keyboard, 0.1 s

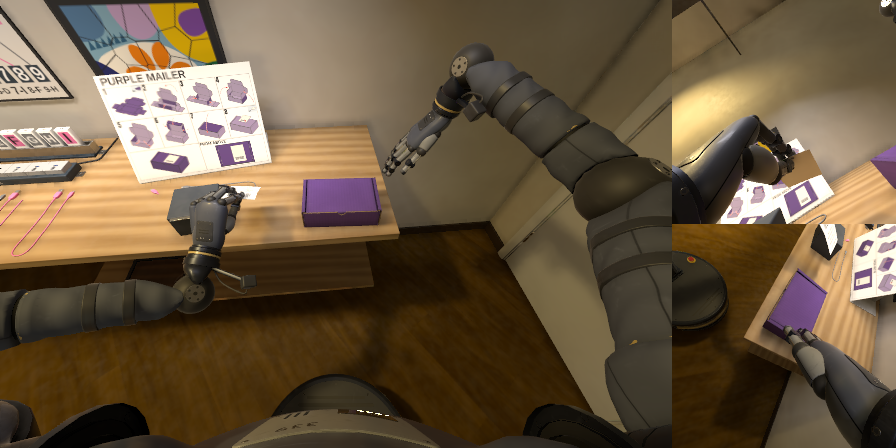R 231 408 499, 41 91 -3, -91 41 6, 29, tips 55 104 74, 27 143 96, 5 153 102, -18 145 98, -40 123 85. L -227 417 403, 12 31 94, -4 95 -31, 0, tips 15 -38 124, 24 -50 126, 6 -51 125, -10 -41 61, -21 -40 55. Base. Head 0 52. Camera 1360, 0 79 62, 100 0 0

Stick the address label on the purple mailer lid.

R> a2 f1 w3 L> d23 f1 w9 e1
